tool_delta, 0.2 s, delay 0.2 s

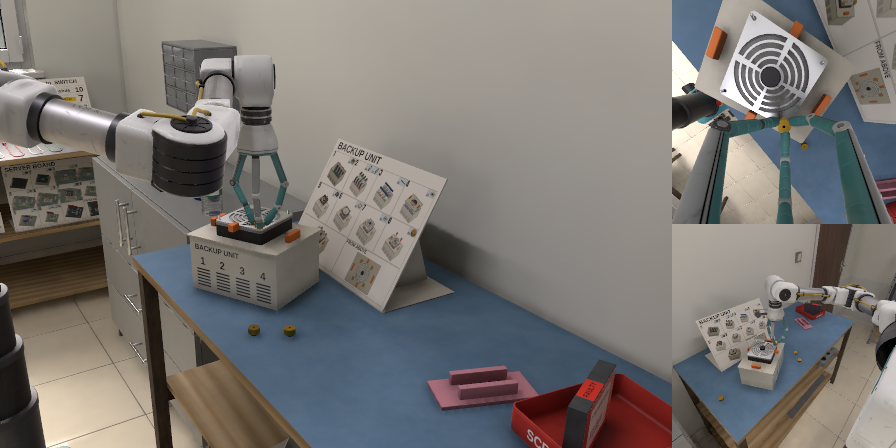R -153 464 1275, -1 100 0, 87 0 -50, 15, tips 0 -14 198, 12 7 198, -10 8 198. Base. Camera 1463, 0 35 94, 100 -1 0

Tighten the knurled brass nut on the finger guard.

R500500499500500500499t500499500i501500500m499500500 B500500500
